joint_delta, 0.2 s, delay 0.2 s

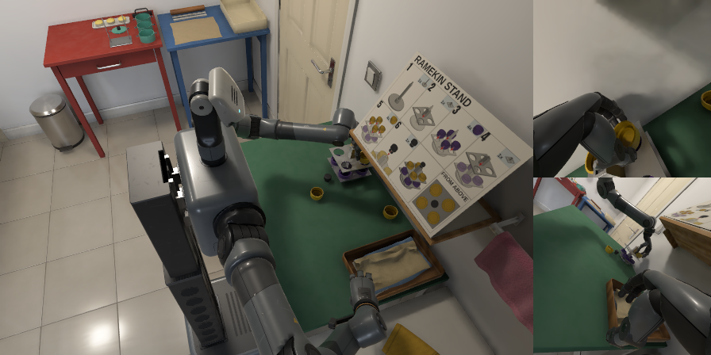R joints -25 106 -29 122 11 24 34, 377 -293 96, 21 18 -96, 39 89 25, 58, tips 17 10 124, 27 84 125, 6 84 124, -16 84 121. L joints 29 38 -31 97 26 -66 43, 662 198 131, 5 -10 -99, -100 -2 -5, 46, tips 17 -15 124, 26 -77 125, 6 -78 125, -15 -71 121. Torso joints 721. Base. Camera 5 -607 1148, 18 62 -77, 95 -30 -1

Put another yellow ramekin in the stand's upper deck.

R500500500500500500500501t500500500i500500500m500500500r500500500 L497495496488494513499485t500497500i500502500m500501499r500500500 B500500500
